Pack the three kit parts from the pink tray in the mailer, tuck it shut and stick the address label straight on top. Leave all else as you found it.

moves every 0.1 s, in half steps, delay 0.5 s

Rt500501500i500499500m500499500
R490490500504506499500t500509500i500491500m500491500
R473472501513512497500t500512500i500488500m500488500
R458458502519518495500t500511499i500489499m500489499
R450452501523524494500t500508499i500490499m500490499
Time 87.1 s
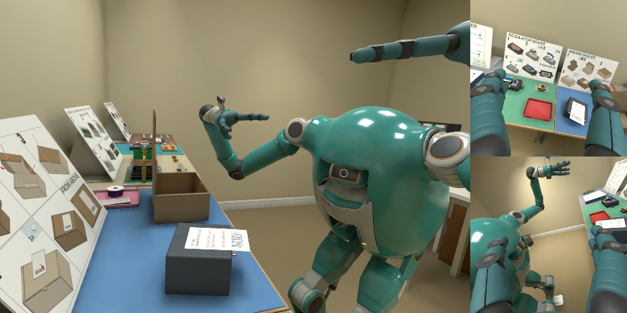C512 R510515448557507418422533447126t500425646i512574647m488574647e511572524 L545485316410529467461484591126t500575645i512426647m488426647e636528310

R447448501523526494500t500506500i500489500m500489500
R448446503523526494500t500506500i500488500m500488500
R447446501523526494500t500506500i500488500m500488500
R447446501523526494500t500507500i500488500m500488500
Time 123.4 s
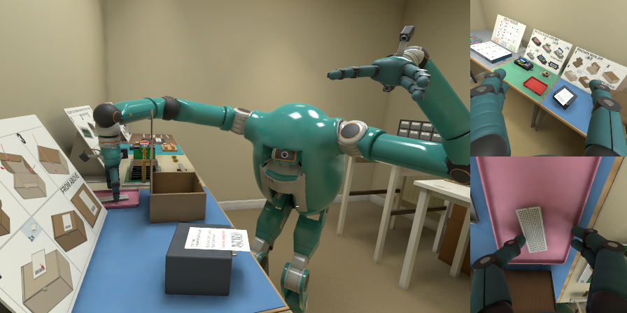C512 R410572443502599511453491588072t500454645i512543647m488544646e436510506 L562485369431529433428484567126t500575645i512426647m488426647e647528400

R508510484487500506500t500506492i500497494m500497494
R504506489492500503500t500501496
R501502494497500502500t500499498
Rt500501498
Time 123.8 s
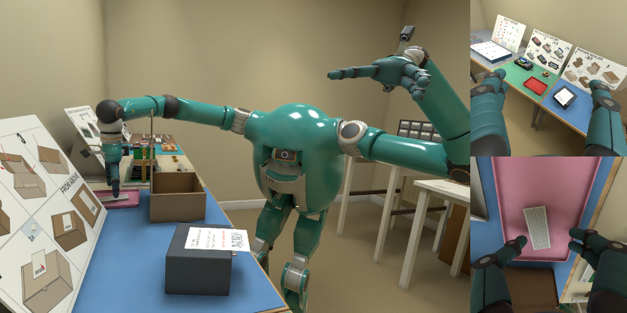C512 R411570441499600506453494588062t500458643i512537640m488537640e435508507 L562485369431529433428484567126t500575645i512426647m488426647e647528400

Rt500502499m500499500
Rt500502503i500497499m500497499
Rt500500501i500500499m500500499
Rt500500499
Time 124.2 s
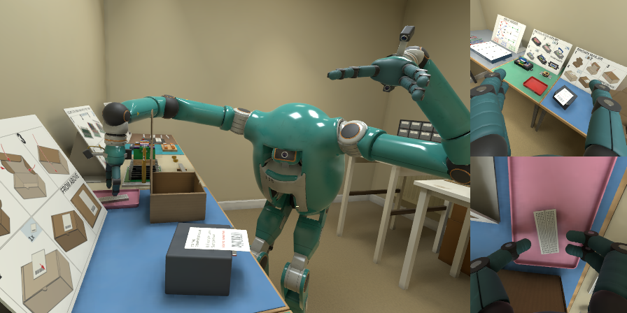C512 R412572438496600499452499588050t500465633i512532632m488532632e434509511 L562485369431529433428484567126t500575645i512426647m488426647e647528400

R498506501500498500500
R498510501500496500500t500500498
R500512500500496500500t500500498
R500512500500496500500
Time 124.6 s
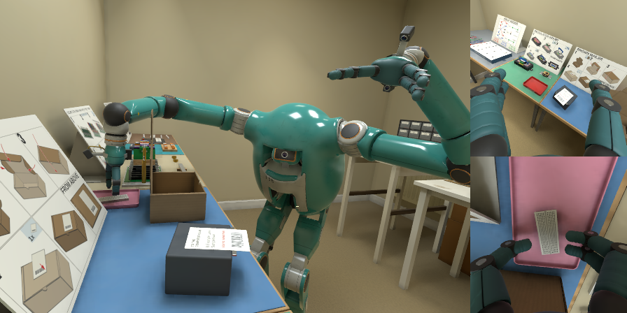C512 R412572438495600498452499588047t500467633i512531631m488531631e434509511 L562485369431529433428484567126t500575645i512426647m488426647e647528400

R499512498500494500500
R499510498500494500500
R499510498
R498512501500498500500
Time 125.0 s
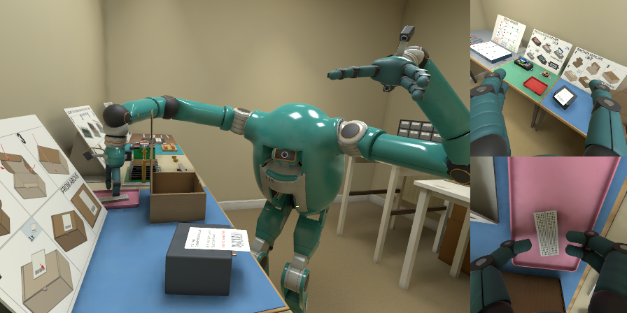C512 R412573438495600498451499587048t500467630i512532630m488532630e434509511 L562485369431529433428484567126t500575645i512426647m488426647e647528400

R498512501
R500512500
R500512500
R500512500
